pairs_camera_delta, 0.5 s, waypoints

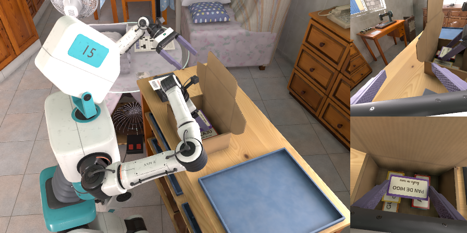R 103 10 1295, 46 48 74, 38 65 -66, 109. L 55 -267 1418, 75 67 0, -54 60 -60, 128. Base. Camera 1856, 0 -71 -71

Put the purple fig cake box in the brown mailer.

R: position x=+2 y=+21 z=+21 rotation rx=+0.3 ry=-0.2 rz=-0.1 grip=+14 | L: position x=+0 y=+0 z=-1 rotation rx=-0.2 ry=+0.6 rz=+0.0 | base forward=+0 left=+0 turn_left=+0.0
